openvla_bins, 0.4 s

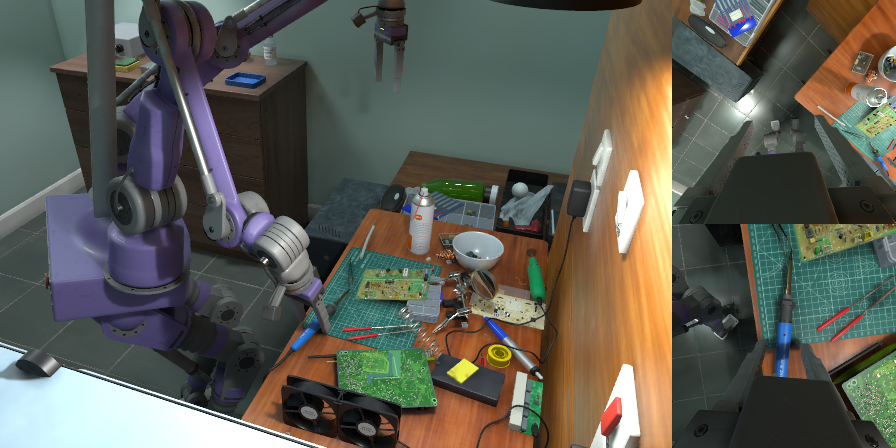R -44 185 1074, 19 64 74, 84 29 -46, 46. L 124 -346 1361, -1 84 54, 42 49 -76, 80. Camera 763, 1 -84 -54

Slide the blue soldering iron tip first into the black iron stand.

127 135 133 128 128 128 147 128 128 128 128 128 128 255
